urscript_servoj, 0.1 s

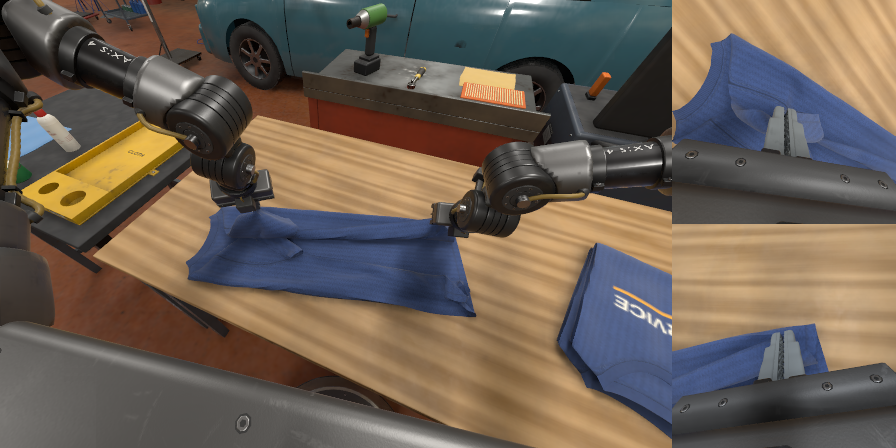R joints 102 24 -119 117 -61 -39 -5, 579 -169 72, 62 4 -79, 7 -100 0, 3. L joints 118 32 -125 132 -73 -16 31, 485 287 122, 37 17 -91, 43 -90 0, 3. Torso joints 671. Base. Head 12 52. Camera 124 15 561, 61 13 -78, 20 -98 0
servoj([1.7779, 0.4247, -2.0693, 2.0447, -1.0653, -0.6781, -0.0890]) # right
rq_move(247) # right
servoj([2.0590, 0.5623, -2.1753, 2.3111, -1.2694, -0.2739, 0.5397]) # left
rq_move(248) # left
set_torso([0.671])
set_base([0.000, 0.000, 0.0000])
set_head([0.2025, 0.8989])

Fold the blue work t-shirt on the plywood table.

servoj([1.7643, 0.4077, -2.0879, 2.0847, -1.0967, -0.7462, -0.0160]) # right
rq_move(248) # right
servoj([2.0395, 0.5289, -2.1881, 2.3659, -1.2912, -0.3028, 0.6530]) # left
rq_move(255) # left
set_head([0.2008, 0.8989])
